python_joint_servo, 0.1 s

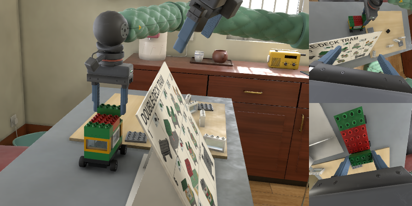R joints 97 7 -97 61 -82 88 -16, 950 108 131, 0 0 -100, 93 -36 0, 63. L joints 96 60 -72 103 105 -83 6, 789 306 348, 26 -43 -87, -67 -73 16, 110. Torso joints 603. Base. Camera 997 1032 440, -17 -94 -30, -99 16 5
right.servo_j([1.689, 0.124, -1.690, 1.061, -1.425, 1.531, -0.280])
right.gripper.move(0.063)
left.servo_j([1.677, 1.040, -1.253, 1.794, 1.831, -1.444, 0.104])
left.gripper.move(0.110)
torso.move(0.603)
base.move(0.000, 0.000, 0.000)

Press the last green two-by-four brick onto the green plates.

right.servo_j([1.681, 0.123, -1.693, 1.060, -1.430, 1.523, -0.280])
right.gripper.move(0.051)
